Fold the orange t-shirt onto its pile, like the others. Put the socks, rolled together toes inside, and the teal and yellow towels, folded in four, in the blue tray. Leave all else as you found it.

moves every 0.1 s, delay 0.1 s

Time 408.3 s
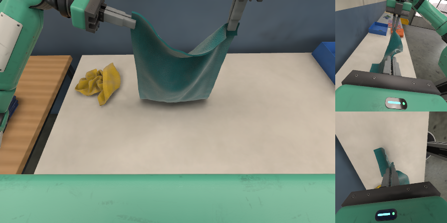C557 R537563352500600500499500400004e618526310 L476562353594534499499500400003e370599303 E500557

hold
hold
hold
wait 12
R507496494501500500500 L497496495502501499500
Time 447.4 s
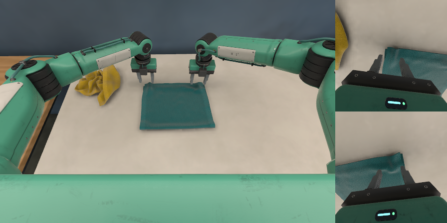C557 R534656391500600500600500498055e596572328 L470658393500600500600500497050e404588328 E500557

R500499499
hold
R500499499 L501499496500500500503
R496499499 L506498482500499500500e495500498
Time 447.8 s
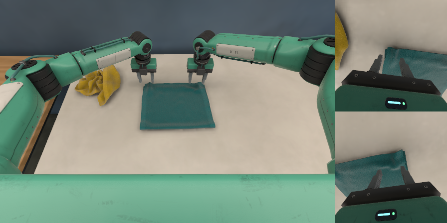C557 R532655390500600500600500498055e596571328 L470658393500600500600500497050e404588328 E500557

R492499499500499500503 L511497466e490500497
R491499499500498500500 L514496459500498500500
R491499499500498500500 L514496458500498500505
R491499499501498500500 L515496459500498500500
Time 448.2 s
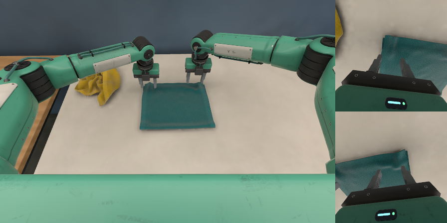C557 R530655390500600499600500499058e594572329 L475657381500600501600500499053e400588326 E500557

R491499499501498500500 L515496459499498500500
R492499499500498500500 L515497458499498500500e498503498
R491499499500498500503 L516498460500498500500
R483502499 L525501465
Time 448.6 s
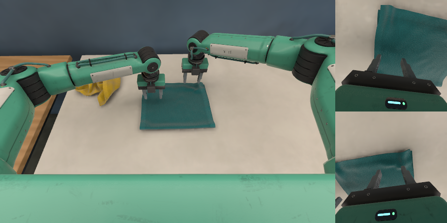C557 R526655391500600500600500502058e591572330 L481656364500600501600500502058e396590325 E500557

R475506499 L534505469499500500503
R472507499 L538507473
R472507499 L538507473
R472507498 L539507472e531510505
